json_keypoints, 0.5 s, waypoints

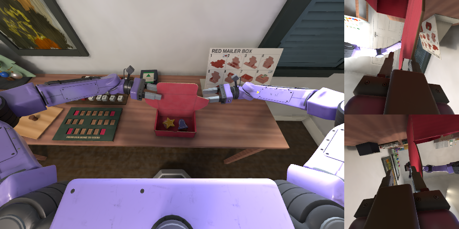R 529 -180 892, 5 97 -22, -100 5 1, 48. L 494 61 952, -6 -97 -22, 100 -6 0, 41. Base. Head 0 58. Camera 119 0 1362, 53 0 -85, 0 -100 0
{"right": {"points": [522.9, -296.6, 919.3, 562.7, -181.6, 892.1, 495.2, -178.0, 892.7]}, "left": {"points": [501.2, 177.8, 978.7, 524.6, 59.3, 952.0, 464.1, 62.8, 952.2]}, "base": [0.0, 0.0, 0.000], "head": [-0.001, 1.014]}

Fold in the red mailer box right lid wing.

{"right": {"points": [521.5, -296.1, 919.7, 561.2, -181.1, 892.6, 493.7, -177.5, 893.2]}, "left": {"points": [501.4, 177.9, 978.6, 504.8, 60.5, 952.0, 484.2, 61.7, 952.1]}, "base": [0.0, 0.0, -0.001], "head": [-0.003, 1.013]}
